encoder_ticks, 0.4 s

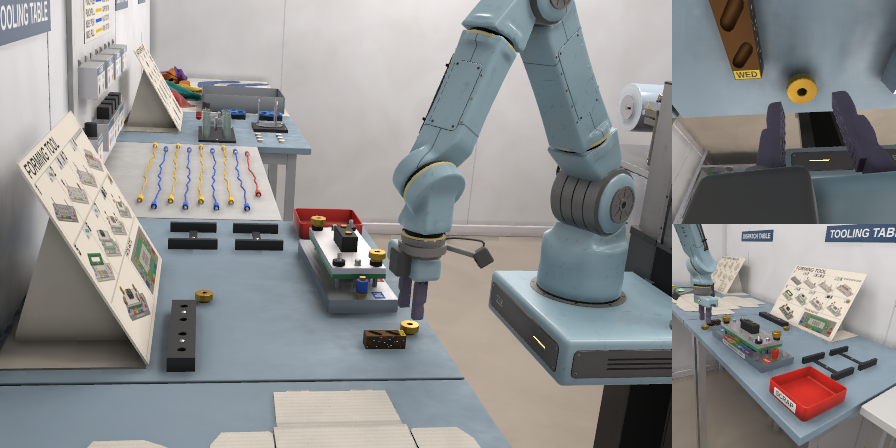R joints -28 29 2 124 -10 32 14, 419 201 45, 0 0 -100, 15 -99 0, 38. Torso joints 511. Base. Camera 748 1255 480, -18 -94 -27, -98 17 7
1731,2380,2067,3457,1934,2408,2209,38,511,0,0,2048

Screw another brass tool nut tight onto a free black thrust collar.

1728,2413,2064,3467,1946,2352,2227,38,511,0,0,2048
